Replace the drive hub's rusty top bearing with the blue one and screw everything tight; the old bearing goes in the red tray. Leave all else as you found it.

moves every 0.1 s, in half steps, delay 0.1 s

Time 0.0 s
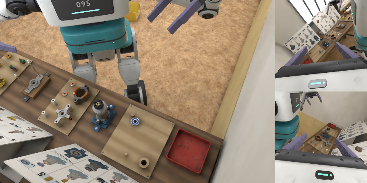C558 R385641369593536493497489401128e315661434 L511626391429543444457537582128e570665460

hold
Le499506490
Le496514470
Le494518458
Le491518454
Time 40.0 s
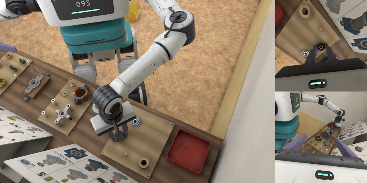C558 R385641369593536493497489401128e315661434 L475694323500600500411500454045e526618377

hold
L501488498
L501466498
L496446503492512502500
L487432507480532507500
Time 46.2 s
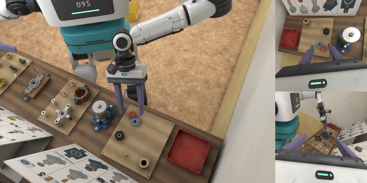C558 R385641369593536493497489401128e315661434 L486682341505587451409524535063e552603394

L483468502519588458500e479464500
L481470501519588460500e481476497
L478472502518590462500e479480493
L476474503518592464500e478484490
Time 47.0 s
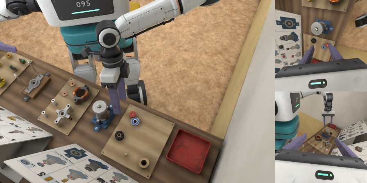C558 R385641369593536493497489401128e315661434 L476670342503596472534526590063e541595390

L468486501515596476500
L468488501515596481500
L466490500516596484500
L463494500515596485500e462512477
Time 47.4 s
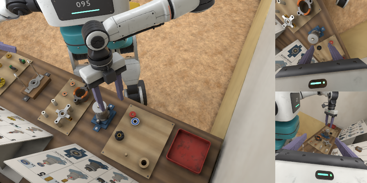C558 R385641369593536493497489401128e315661434 L468666342502598482589507544063e534598385

L463500500516596488500e461512479
L466508500516598493500e466518479
L470518502515598494500
L478526502511588497500
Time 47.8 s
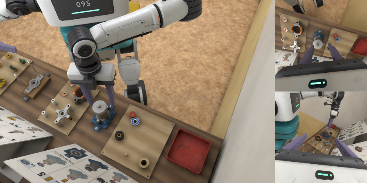C558 R385641369593536493497489401128e315661434 L461667342500600494596498472063e526602380

L488536500510570499500
L497538501506546501500
L500534500
L499522502500504500500
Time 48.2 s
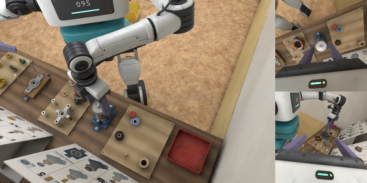C558 R385641369593536493497489401128e315661434 L458675343500600500574500433063e525608378

hold
hold
hold
L501500498500500500460
L501500498500500500460
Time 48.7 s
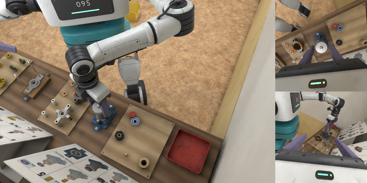C558 R385641369593536493497489401128e315661434 L458677343500600500574500432063e525609378

L500500500500500500460
hold
L500500500500500500460
L500500500500500500490
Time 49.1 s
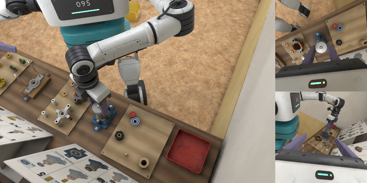C558 R385641369593536493497489401128e315661434 L458677343500600500574500432048e525609378

L500500500500474500490
L500500500498430499490
L500500500498400499500e500484504
L500500500500390500500
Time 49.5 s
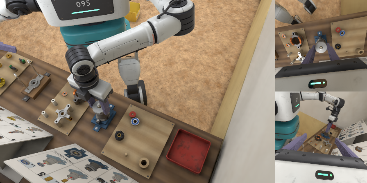C558 R385641369593536493497489401128e315661434 L458677343500600500596500471048e525607378

L500500500500390500500
L500500500501392498500e494478506
L500500500501392498500
L500500500501390498500
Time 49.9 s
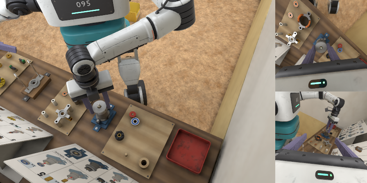C558 R385641369593536493497489401128e315661434 L458677343499600500586501552048e524603379

L500500500501390498500
L500500500501392498500
L500500500501392498500
L500500500501390498500e490476506
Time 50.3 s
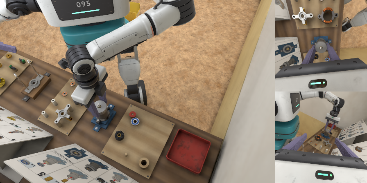C558 R385641369593536493497489401128e315661434 L458676343500600499519501598048e523600380

L500500500503390499500
L500500500503392499500
L500500500503392499500e484476507
L500500500502390501500
